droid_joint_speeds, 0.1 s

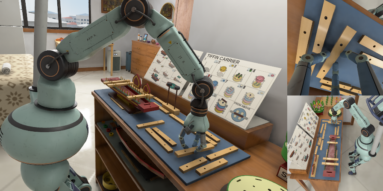R joints 43 44 89 7 41 -133, 397 -384 45, 1 -1 -100, 9 100 -1, 29, tips 0 -24 147, 19 11 146, -18 12 146. Torso joints 289. Base. Camera -144 -860 501, 49 80 -34, 86 -50 7

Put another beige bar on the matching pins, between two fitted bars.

[-0.15, -0.47, 0.33, -0.04, 0.12, 0.19, 0.90, 0.000, 0.000, 0.000, 0.000, 0.000, 0.000, 0.000, 0.000, 0.000, 0.000, 0.000, 0.000, 0.00]
